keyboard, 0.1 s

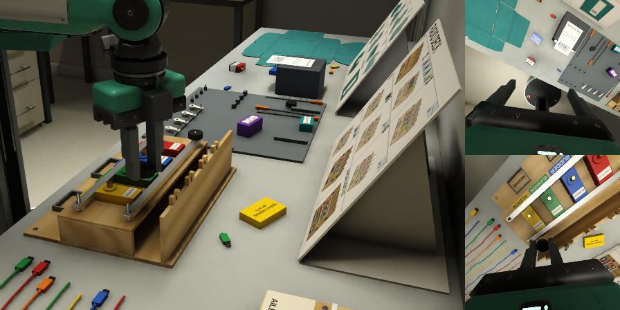R -108 318 625, 0 100 0, 71 0 71, 24. L 35 113 1409, 0 100 0, 0 0 -100, 110. Base. Camera 431, 1 43 90, 100 -3 0

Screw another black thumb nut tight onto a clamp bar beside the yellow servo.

R> a5 f4 s8 q5 x24
